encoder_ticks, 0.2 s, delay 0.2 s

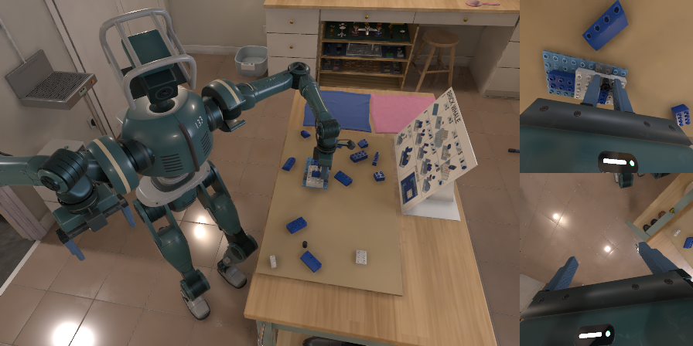R joints -5 127 34 101 -47 104 -150, 339 -340 378, 0 0 -100, 0 100 0, 110. L joints 83 85 -91 116 -94 83 66, 362 402 56, 0 0 -100, 58 -81 0, 24. Torso joints 391. Base. Camera 913 -364 1008, -54 45 -71, 68 74 -5
1991,3488,2435,3202,1509,3236,342,110,2991,3019,1015,3363,980,2993,2802,24,391,0,0,2048

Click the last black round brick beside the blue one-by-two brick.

1991,3488,2434,3202,1509,3236,342,110,3005,3014,1033,3369,994,3021,2811,24,392,0,0,2048
